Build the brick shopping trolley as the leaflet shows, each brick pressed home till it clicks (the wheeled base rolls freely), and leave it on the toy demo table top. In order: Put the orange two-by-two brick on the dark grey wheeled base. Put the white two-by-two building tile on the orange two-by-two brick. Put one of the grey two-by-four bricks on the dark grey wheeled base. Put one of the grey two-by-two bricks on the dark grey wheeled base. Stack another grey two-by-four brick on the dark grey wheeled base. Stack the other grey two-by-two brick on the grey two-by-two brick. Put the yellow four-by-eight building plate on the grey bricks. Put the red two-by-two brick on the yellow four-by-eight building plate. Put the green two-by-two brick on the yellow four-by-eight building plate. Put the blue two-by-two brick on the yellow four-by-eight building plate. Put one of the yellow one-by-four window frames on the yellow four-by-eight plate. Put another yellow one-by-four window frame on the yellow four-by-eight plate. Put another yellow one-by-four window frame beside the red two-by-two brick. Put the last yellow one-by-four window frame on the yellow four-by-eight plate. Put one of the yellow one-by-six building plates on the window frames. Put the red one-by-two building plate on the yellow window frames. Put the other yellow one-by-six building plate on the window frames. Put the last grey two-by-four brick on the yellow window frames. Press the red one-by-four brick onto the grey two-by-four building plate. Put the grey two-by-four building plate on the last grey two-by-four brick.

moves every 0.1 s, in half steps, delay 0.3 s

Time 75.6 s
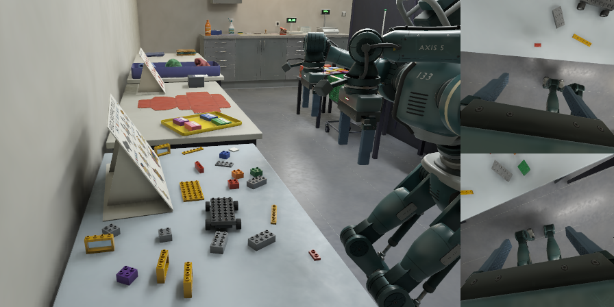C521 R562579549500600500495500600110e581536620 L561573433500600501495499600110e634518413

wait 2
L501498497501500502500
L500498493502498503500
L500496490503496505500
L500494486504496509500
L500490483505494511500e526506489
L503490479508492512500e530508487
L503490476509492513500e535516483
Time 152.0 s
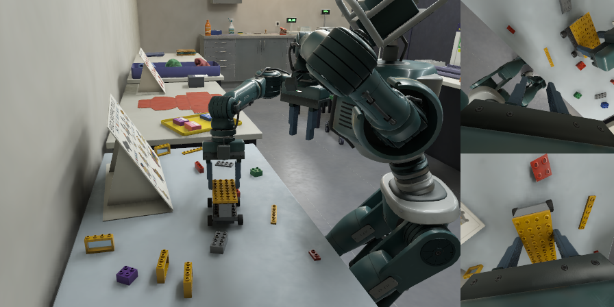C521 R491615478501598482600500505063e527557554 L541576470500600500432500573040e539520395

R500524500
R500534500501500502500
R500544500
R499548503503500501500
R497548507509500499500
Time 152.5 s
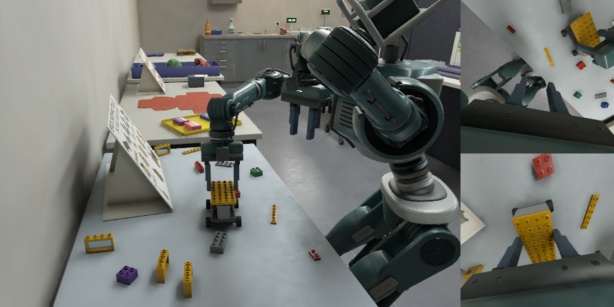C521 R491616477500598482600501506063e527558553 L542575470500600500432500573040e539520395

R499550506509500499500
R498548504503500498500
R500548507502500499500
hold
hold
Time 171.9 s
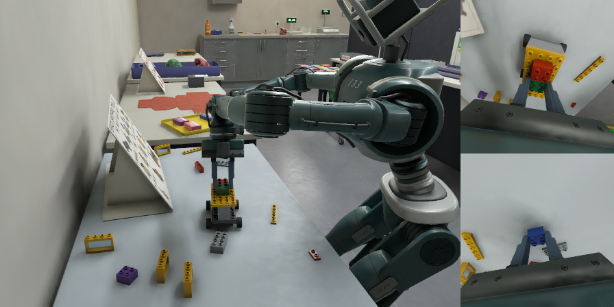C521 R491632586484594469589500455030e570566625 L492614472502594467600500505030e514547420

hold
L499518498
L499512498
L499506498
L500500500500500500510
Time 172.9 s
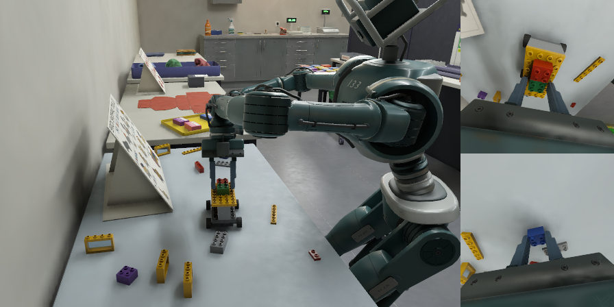C521 R491632586485594469589500455030e570566625 L492614472502594467600500505040e514547420

R501480487 L499470498e505476497
R505472465 L497458488e508472490
R509470443500498500500 L494454473
R511466417500494500500 L486470444
R513464402500490500500e467480484 L481492419500500500497
R514464396500488500500e461484478 L475510403
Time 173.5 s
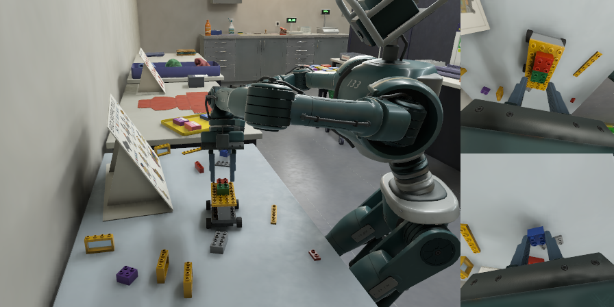C521 R492628581484594469589500455030e570565625 L492607471502594467600500505040e515543419

R513462394499486498500e454490471 L473516397
R511466396499484498500e451486468 L475518396497498499500
R507466393500484500500e447484461 L474518394
R504468393500484500500 L474516394
R501470392500484500500 L474516394
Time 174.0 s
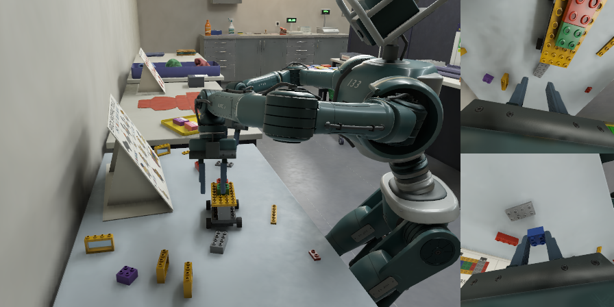C521 R495618555488594468594500465030e562561620 L486607447502595467600500505037e522543403

R497472393500484500500 L475520396
R494474392498486501500 L474524399e531508467
R491476392498486501500 L477530409
R490480393500484500500 L480534424498500501500
R489482391500484500500 L487536453
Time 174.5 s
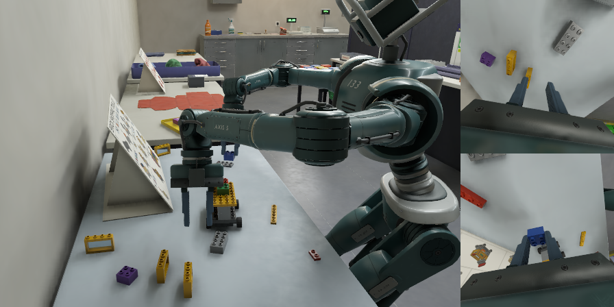C521 R495610525493594467598500479030e546558606 L479612419502594467600500506037e532548389

R489484391498484501500 L493532478
R491484392498484501500 L498518494
R494486392500486500500
R496490389500486500500
R498498390498488501500
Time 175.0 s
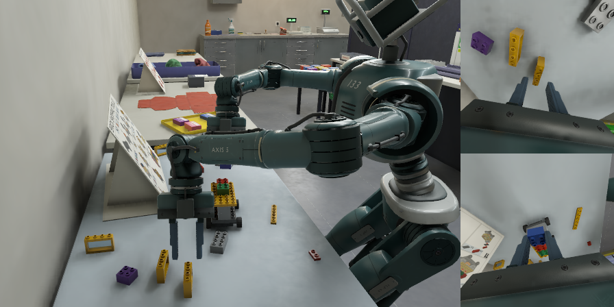C521 R493604496498594466600500494030e532556582 L475620405502594466600500506037e536551385

R497512400498492501500
R498524419498496501500
R498530451
R497530478
R498520494
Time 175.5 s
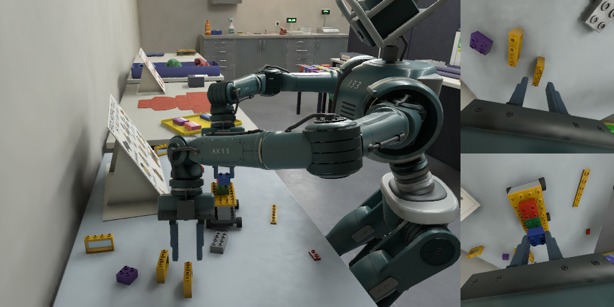C521 R492604468502594466600499505030e527556554 L476620405502594466600500506037e536551384

hold
R500500500
hold
hold
hold
hold
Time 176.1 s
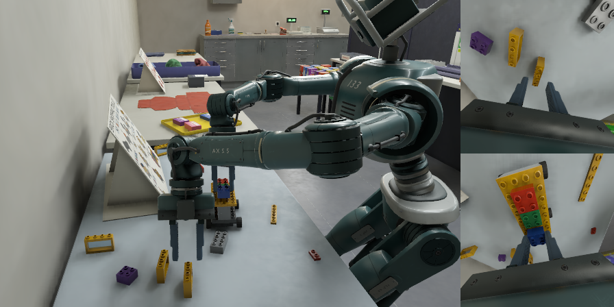C521 R492609463502594465600500505030e528559547 L476620405502594466600500506037e536551384

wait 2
R501504504500498500500 L499508496
R500508510 L500518490
R500510510 L500526490
R500508507 L499530496500500500488
R499506503 L500528500
R498506501 L500524500500500500464
R503506501 L500514500
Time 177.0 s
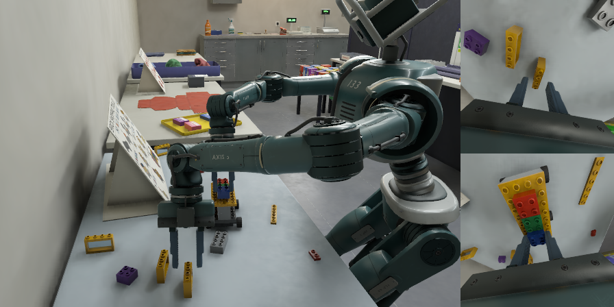C521 R492611464502594465600500506030e528559549 L476624403502594466600500506037e537552384

R503506501
R502510499
R499518498
R500522500
R500526500
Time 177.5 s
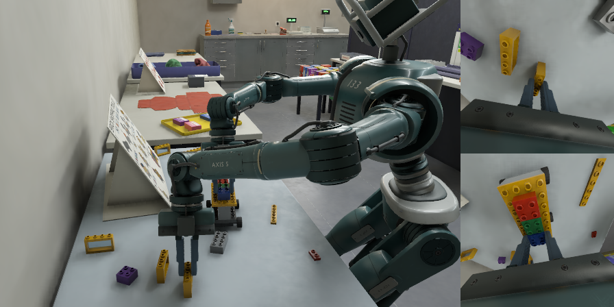C521 R492612465502594465600500505030e528560549 L476628403502594466600500506014e536554385

R500524500504500499500
R498526501507500500500
hold
R499526503502500499500
hold
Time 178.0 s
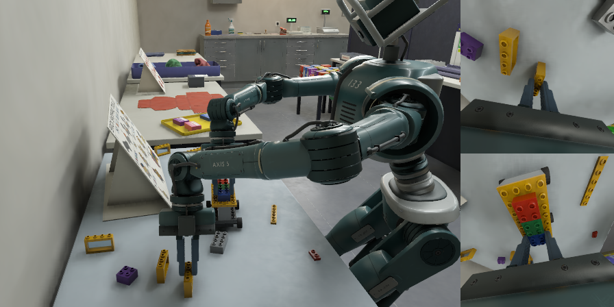C521 R492613464502594465600500506030e528560549 L476628403502594466600500506014e536554385

hold
hold
hold
hold
L496502498
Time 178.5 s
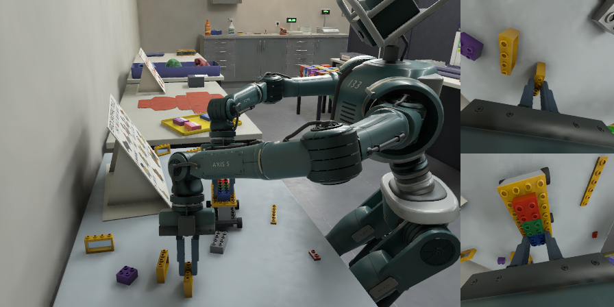C521 R492613464502594465600500506030e528560548 L476628403502594466600500506014e536554385

L496504498
hold
hold
R498518501
R500512500
R500506500500500500500
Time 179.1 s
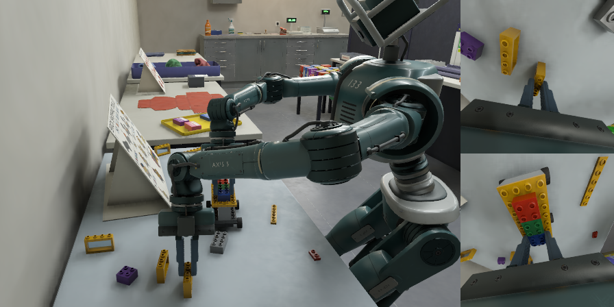C521 R492613464501594465600500505030e528560548 L476628403502594466600500506014e536554385

R500502500500500500510
R500500500
hold
hold
R500498500 L500502500
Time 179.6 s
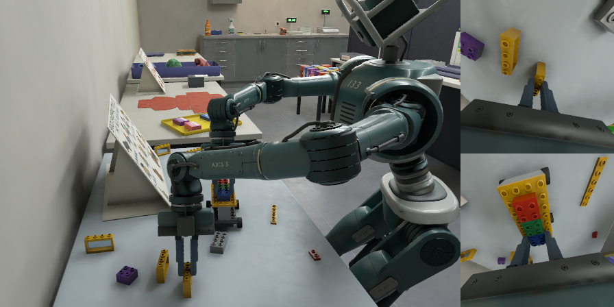C521 R492613464502594465600500506030e528560549 L475628403502594466600500506014e536554385

R500486500 L501492502
R499470503 L503480508
R499454516 L509464523
R497450534 L514456539
R494462565503500501500 L521446556e492472510
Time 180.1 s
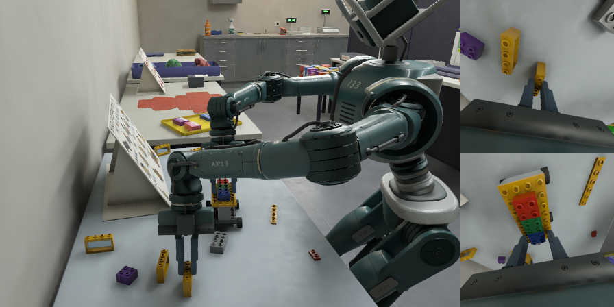C521 R492611464502594466600500506040e528560549 L476627403502594466600500506014e536554385

R493478592504500499500e503480578 L526438570e491472511
R491492608507500500500 L529434575e487474516
R491504611509500499500 L532438575e483474521
R491512611510500500500 L535442576e481474525
R491512611510500500500 L538444576e483474524
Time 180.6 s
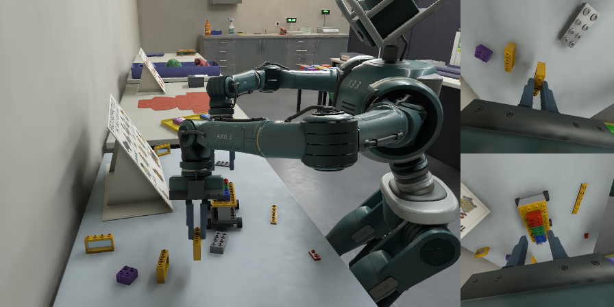C521 R490601480501595468600501505040e527554560 L481613417502594466600500506014e535549386

R492514612510500500500 L545452576500500500500e480476528
R491516611510500500500 L549464578e478478532
R490516609510500500500 L551484581e473486538
R491516611512500499500 L550504584e468490546
R491516611512500499500 L538522588e462496558
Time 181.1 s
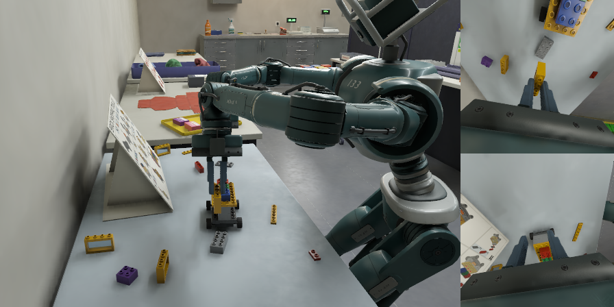C521 R488604510500597476600501505040e532553582 L491598438501594466600501506014e530542392

R490516609510500500500 L523530591e457504571
R491514611510500500500 L510532585e459510572
R492514612510500500500 L503530575e468508566
R491512611510500500500 L500522553
R489512612510500500500 L499514534
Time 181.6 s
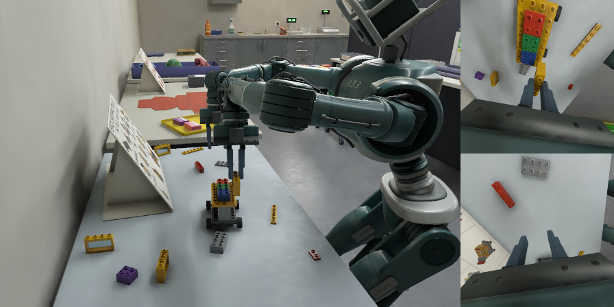C521 R485608540500599485600501505040e540553598 L501601461502594465600500506014e521540406

R490510609510500500500 L499506516
R490508609510500500500
R490508613510500500500
R491508611510500500500
R491506601
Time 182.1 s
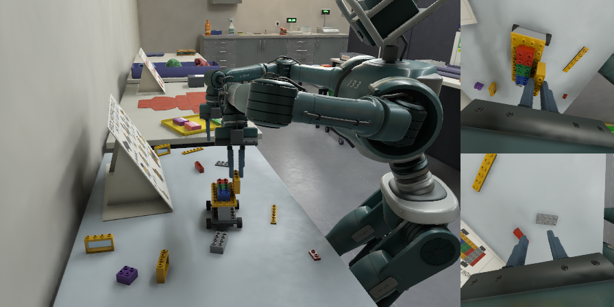C521 R483611570500600494600500505040e548554609 L501605472502594466600500506014e516541418

R492504588 L500500500
R494502562
R497502538503500501500
R498500518
R500500507
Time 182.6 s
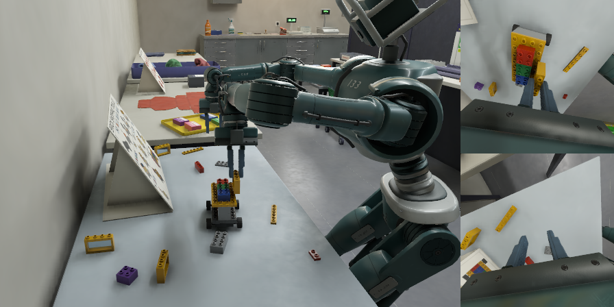C521 R481613597500600499600500505040e554555614 L501605472502594466600500506014e516541418

hold
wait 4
L501498502
hold
hold
hold
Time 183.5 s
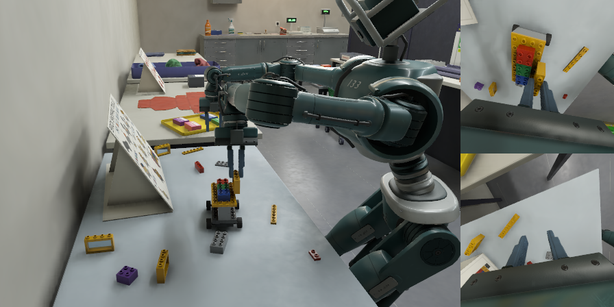C521 R481613601500600500600500505040e555555615 L501605472502594466600500506014e516541418

L493506500
L485512503
L487512502
L493508500
L497506499
L500506500
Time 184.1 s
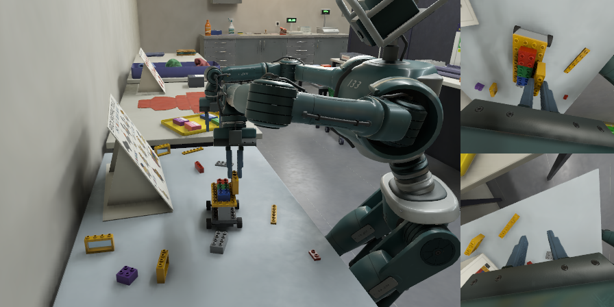C521 R481613601500600500600500505040e554555615 L500606472502594466600500506014e515542419

L500506500
L500506500
L499512498502500499500
L501520497
L501526497500500500500
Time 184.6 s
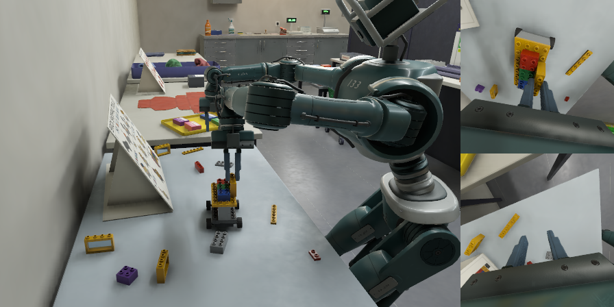C521 R481613601500600500600500505040e554555615 L499608473502594466600500506014e515543419

R497502499 L501530497499500498500
L499532496503500498500
L499534491505500497500
hold
L499534496503500498500
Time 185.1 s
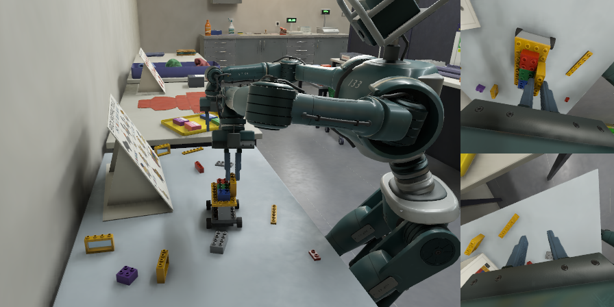C521 R481612601500600500600500505040e554555615 L499608473501594466600501506014e515543420

hold
hold
hold
L499524496502500496500
L501516497
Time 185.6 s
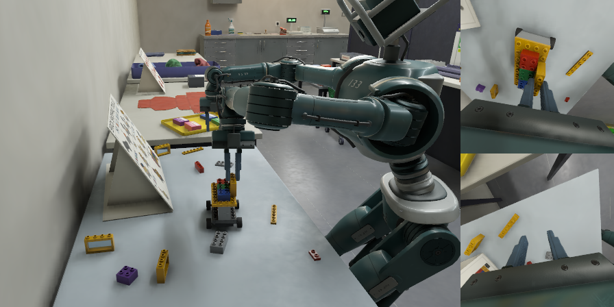C521 R481613601500600500600500505040e554555615 L499608473501594466600501506014e515543419

L499508498501500497500
L499500498
L499496498
L499492498
L500494500
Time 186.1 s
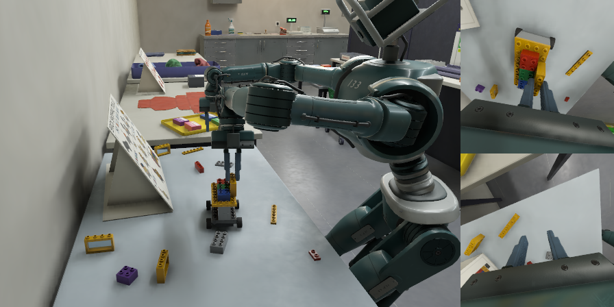C521 R480613601500600500600500505040e554555615 L499608473502594466600500506014e515543419

L500500500
L500506500
L500508500
L500506500
L500504500
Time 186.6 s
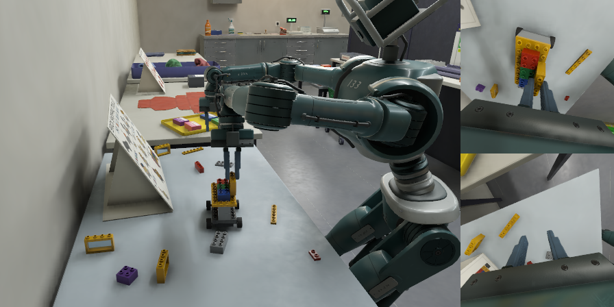C521 R480612601500600500600500505040e554555615 L499607472502594466600500506014e515543419

L500510500
L502516499
L501522497
L501526497499500498500
L501524497503500498500
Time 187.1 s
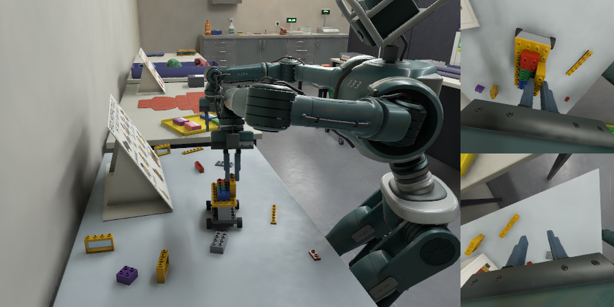C521 R480612601500600500600500505040e554555615 L499608472502594466600500506014e515543419

L498524494506500498500e504504488
Re503494501 L499526496
L501526497503500498500
hold
hold
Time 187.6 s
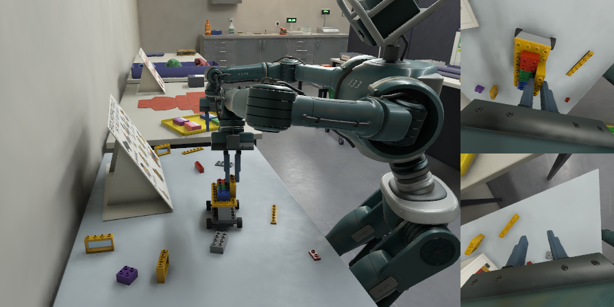C521 R481613601500600500600500505040e554555615 L499609472502594466600500506014e515543419

L501518497502500499500
L501512497
L500506500500500500500
L500502500500500500510
hold
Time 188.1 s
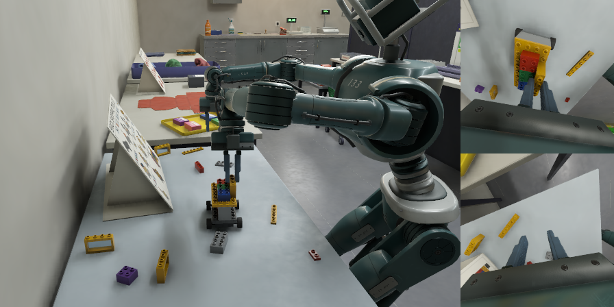C521 R481613601500600500600500505040e554554615 L499609472502594466600500506014e515543419

hold
L500498500
L500496500
L500484500
L499472498
